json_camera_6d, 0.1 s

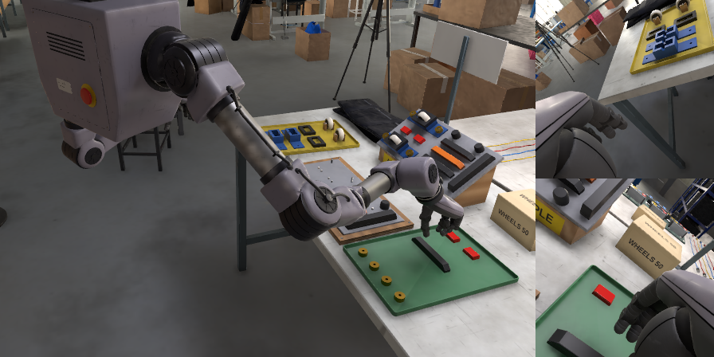R 427 134 1159, -2 86 51, 94 -15 31, 28, tips 15 25 124, 22 68 126, 5 68 125, -11 40 66, -27 38 59. L -312 -200 1599, -2 86 50, -62 39 -69, 96, tips 15 12 123, 26 -105 124, 5 -106 125, -16 -106 122, -40 -102 103. Base. Camera 773, 2 -86 -50
{"right": {"position": [0.427, 0.134, 1.159], "rotation": [-0.341, -0.487, 0.804, 0.940, -0.154, 0.305], "gripper": 0.028, "thumb": [0.015, 0.025, 0.124], "index": [0.022, 0.068, 0.126], "middle": [0.005, 0.068, 0.125], "ring": [-0.011, 0.040, 0.066], "little": [-0.027, 0.038, 0.059]}, "left": {"position": [-0.312, -0.200, 1.599], "rotation": [0.787, 0.325, -0.524, -0.616, 0.387, -0.686], "gripper": 0.096, "thumb": [0.015, 0.012, 0.123], "index": [0.026, -0.105, 0.124], "middle": [0.005, -0.106, 0.125], "ring": [-0.016, -0.106, 0.122], "little": [-0.040, -0.102, 0.103]}, "base": [0.000, 0.000, 0.000]}

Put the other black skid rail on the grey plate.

{"right": {"position": [0.430, 0.148, 1.162], "rotation": [-0.340, -0.484, 0.806, 0.940, -0.157, 0.303], "gripper": 0.028, "thumb": [0.015, 0.025, 0.124], "index": [0.023, 0.068, 0.126], "middle": [0.005, 0.068, 0.125], "ring": [-0.011, 0.040, 0.066], "little": [-0.027, 0.038, 0.059]}, "left": {"position": [-0.312, -0.200, 1.600], "rotation": [0.787, 0.326, -0.523, -0.616, 0.387, -0.686], "gripper": 0.096, "thumb": [0.015, 0.012, 0.123], "index": [0.026, -0.105, 0.124], "middle": [0.005, -0.106, 0.125], "ring": [-0.016, -0.106, 0.122], "little": [-0.040, -0.102, 0.103]}, "base": [0.000, 0.000, 0.000]}
